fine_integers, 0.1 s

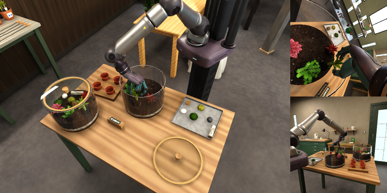R 579 76 179, 20 18 -96, -71 71 -1, 45, tips 15 16 124, 24 76 125, 6 75 125, -10 43 56, -22 42 51. Base. Camera 924 678 930, -36 -55 -75, -81 59 -4
57916,7566,17866,-11076,26630,1372,4482,1458,1566,12405,2421,7584,12491,583,7512,12492,-996,4322,5580,-2169,4160,5133,0,0,0

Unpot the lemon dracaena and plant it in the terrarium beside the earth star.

57951,7526,16090,-11065,26619,1362,2988,1428,2476,12304,2331,7210,12454,619,7138,12379,-1027,4267,5591,-2114,4116,5174,-8,-10,0
